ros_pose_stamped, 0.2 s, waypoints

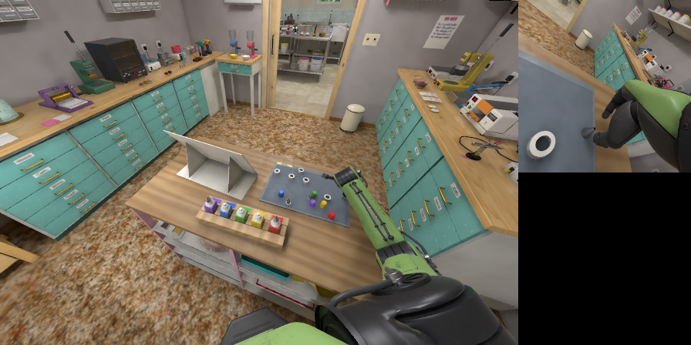R 477 -565 72, -9 -18 -98, 50 -86 12, 17, tips 15 24 125, 15 70 126, 6 43 74, -10 40 66. Base. Head -17 46. Camera 127 -24 709, 66 -21 -72, -30 -95 0
pose: {position: {x: 0.4773, y: -0.5649, z: 0.0718}, orientation: {x: 0.962, y: 0.252, z: -0.065, w: 0.078}}
gripper: {position: 0.0172}
thumb: {thumb_x: 0.0153, thumb_y: 0.0243, thumb_z: 0.1249}
index: {index_x: 0.0152, index_y: 0.0696, index_z: 0.1258}
middle: {middle_x: 0.0064, middle_y: 0.0435, middle_z: 0.0738}
ring: {ring_x: -0.0098, ring_y: 0.0403, ring_z: 0.0660}
base: {forward: 0.0000, left: 0.0000, turn_left: 0.000}
head: {pan: -0.301, tilt: 0.801}

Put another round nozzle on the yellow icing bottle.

pose: {position: {x: 0.4768, y: -0.5667, z: 0.0702}, orientation: {x: 0.980, y: 0.184, z: -0.047, w: 0.055}}
gripper: {position: 0.0173}
thumb: {thumb_x: 0.0152, thumb_y: 0.0244, thumb_z: 0.1249}
index: {index_x: 0.0151, index_y: 0.0692, index_z: 0.1257}
middle: {middle_x: 0.0063, middle_y: 0.0436, middle_z: 0.0740}
ring: {ring_x: -0.0098, ring_y: 0.0401, ring_z: 0.0654}
